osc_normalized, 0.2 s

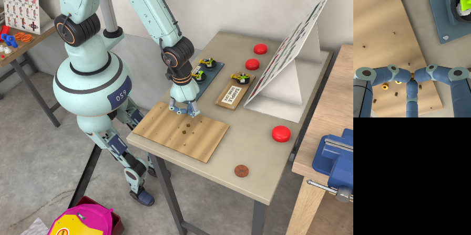R 411 -32 27, 0 0 -100, 82 57 0, 7, tips 0 -11 131, 10 6 132, -10 6 132. Base. Camera 820 -603 744, -44 54 -72, 86 49 -16

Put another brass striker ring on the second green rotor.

[-0.059, 0.219, 0.144, 0.000, -0.003, -0.028, 1.00, 0.000, 0.000, 0.000, 0.000, 0.000, 0.000, 0.000, 0.000, 0.000, 0.000, 0.000, 0.000]
